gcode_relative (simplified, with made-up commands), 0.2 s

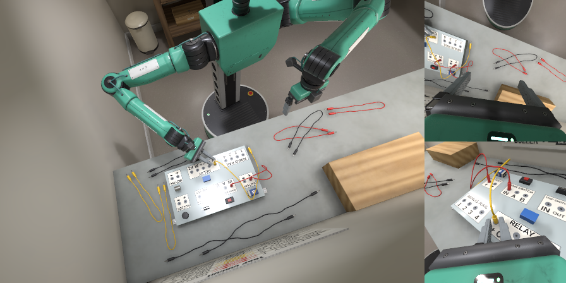R 495 -413 65, 68 47 -56, 57 -82 1, 18. L 554 -47 346, 0 0 -100, 0 100 0, 110. Base. Camera 813 -467 1033, -38 10 -92, 46 88 -10

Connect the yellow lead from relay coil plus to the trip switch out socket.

T1 G91 G1 X-14.7 Y-10.0 Z13.9
